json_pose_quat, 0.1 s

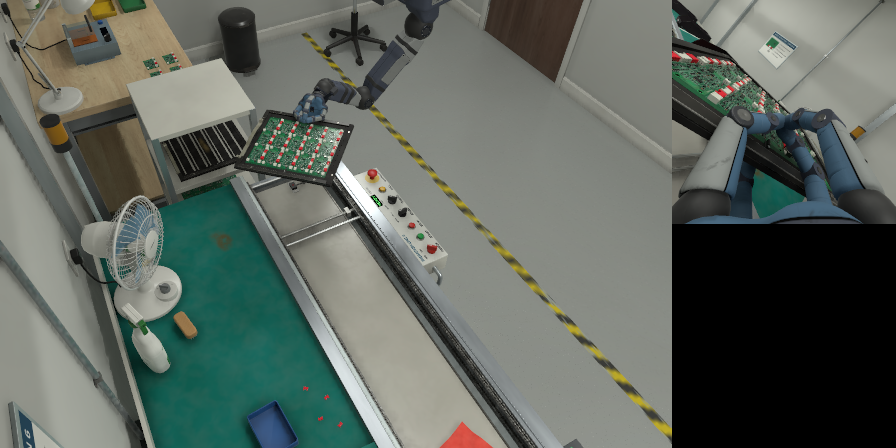R 628 91 1097, 79 57 23, 57 -82 4, 0, tips 0 -8 141, 6 2 140, -4 2 137, -37 -1 146. Base. Camera 1494 1241 2230, -43 -50 -76, -75 66 -1
{"arm": {"position": [0.628, 0.091, 1.097], "rotation": [0.224, -0.588, -0.201, -0.750], "gripper": 0.000, "thumb": [0.000, -0.008, 0.141], "index": [0.006, 0.002, 0.140], "middle": [-0.004, 0.002, 0.137], "ring": [-0.037, -0.001, 0.146]}, "base": [0.000, 0.000, 0.000]}

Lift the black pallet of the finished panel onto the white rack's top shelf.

{"arm": {"position": [0.630, 0.093, 1.101], "rotation": [0.229, -0.573, -0.195, -0.762], "thumb": [0.000, 0.002, 0.134], "index": [-0.010, 0.000, 0.128], "middle": [0.000, -0.009, 0.129], "ring": [0.002, 0.000, 0.129]}, "base": [-0.007, -0.005, -0.008]}
